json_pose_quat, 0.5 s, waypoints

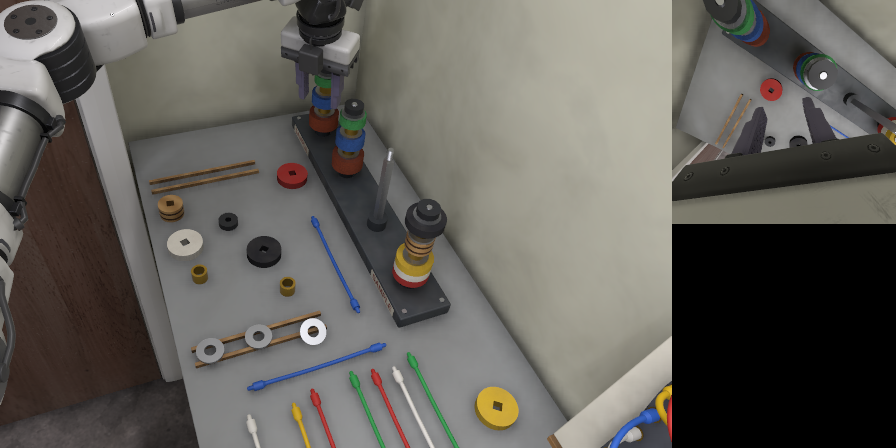R 887 97 1000, 12 3 -99, 26 -97 0, 46. Base. Camera 250 -369 1555, 57 36 -74, 61 -79 8
{"arm": {"position": [0.887, 0.097, 1.000], "rotation": [0.008, -0.990, -0.130, -0.060], "gripper": 0.046}, "base": [0.000, 0.000, 0.000]}

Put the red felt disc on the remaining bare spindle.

{"arm": {"position": [0.865, 0.132, 0.911], "rotation": [-0.001, -0.985, 0.009, -0.173], "gripper": 0.076}}
